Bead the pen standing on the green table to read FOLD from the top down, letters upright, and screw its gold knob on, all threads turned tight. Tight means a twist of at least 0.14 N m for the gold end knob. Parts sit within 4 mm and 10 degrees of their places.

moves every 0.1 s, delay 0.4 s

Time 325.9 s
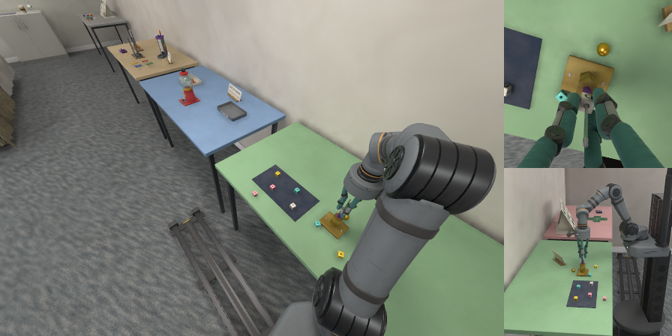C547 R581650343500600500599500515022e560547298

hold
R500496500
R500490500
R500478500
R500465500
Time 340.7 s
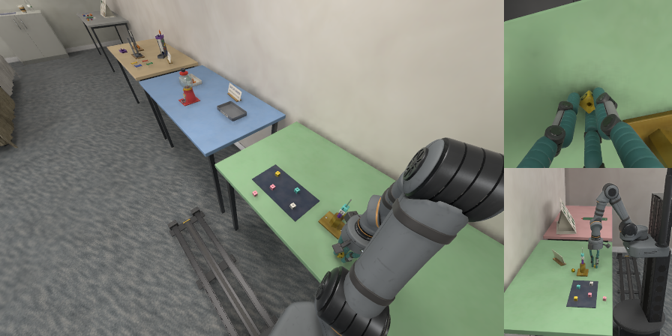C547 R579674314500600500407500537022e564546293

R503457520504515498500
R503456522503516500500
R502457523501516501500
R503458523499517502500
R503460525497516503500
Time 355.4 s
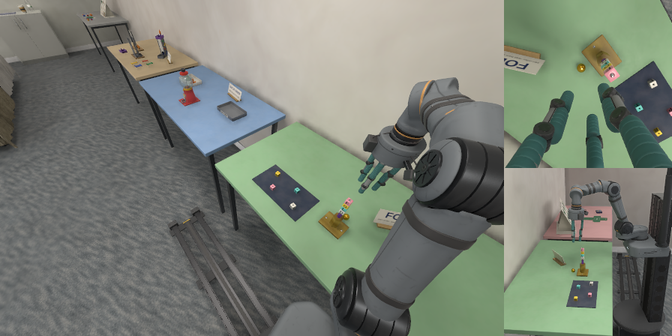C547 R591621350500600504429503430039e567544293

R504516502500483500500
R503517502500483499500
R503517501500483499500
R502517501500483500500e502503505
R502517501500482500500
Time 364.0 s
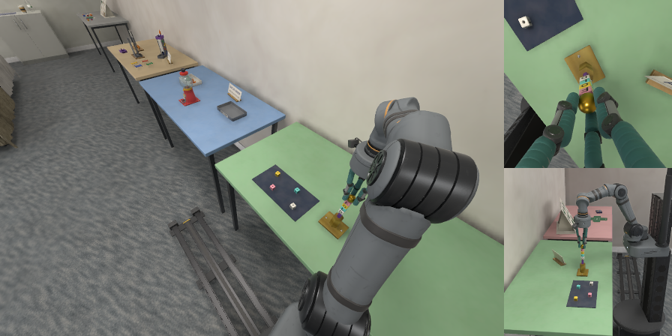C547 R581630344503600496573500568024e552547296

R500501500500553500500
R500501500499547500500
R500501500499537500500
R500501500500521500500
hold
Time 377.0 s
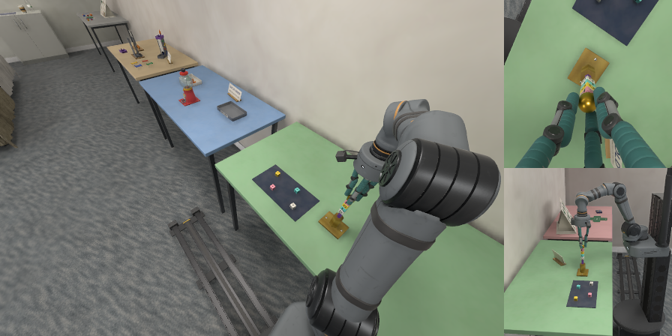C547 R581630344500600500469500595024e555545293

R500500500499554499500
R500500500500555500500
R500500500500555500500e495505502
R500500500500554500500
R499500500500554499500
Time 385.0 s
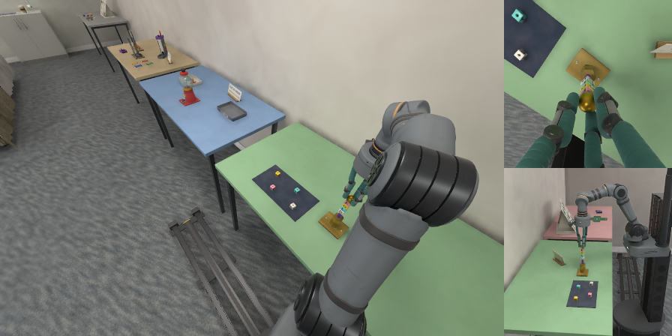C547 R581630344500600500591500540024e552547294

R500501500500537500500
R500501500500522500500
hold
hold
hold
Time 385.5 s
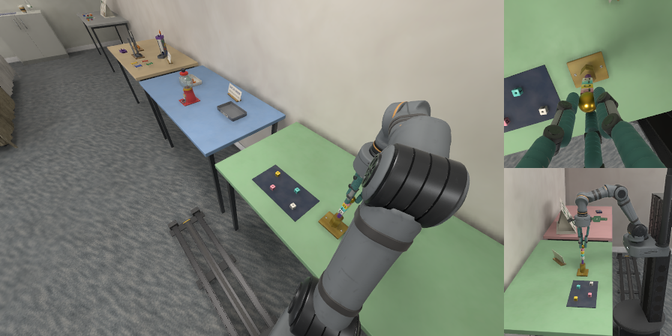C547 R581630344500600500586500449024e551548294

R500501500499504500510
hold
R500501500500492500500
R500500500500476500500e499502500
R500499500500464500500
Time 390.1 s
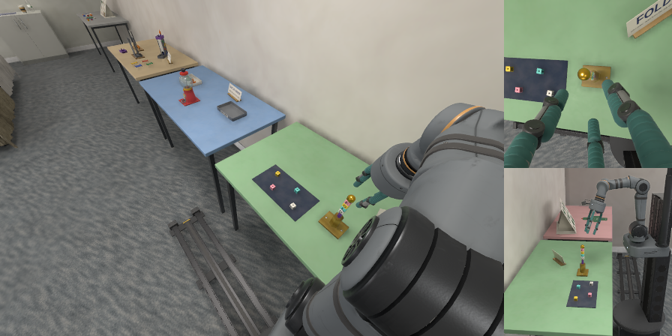C547 R578608331509594533599494489053e531539264

hold
hold
hold
hold
hold
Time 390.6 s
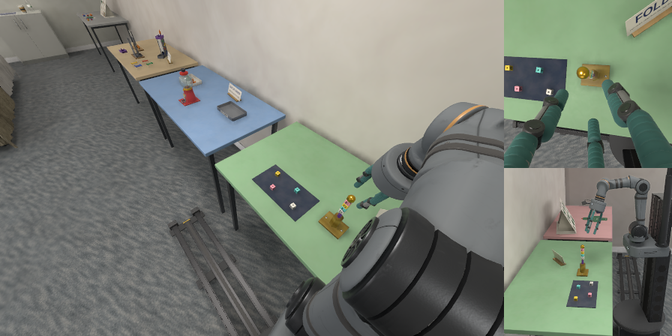C547 R578608331509594533599494489053e531539263

hold
hold
hold
hold
hold
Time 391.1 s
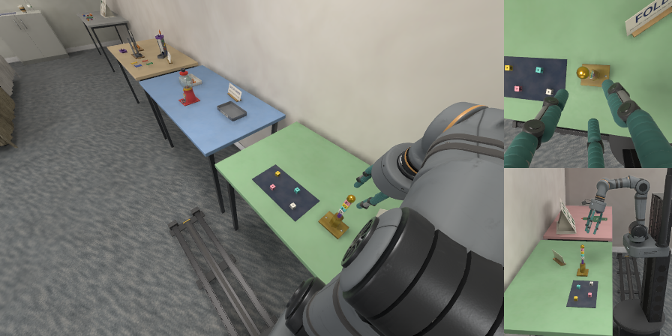C547 R578608331509594533599494489053e531539264

done
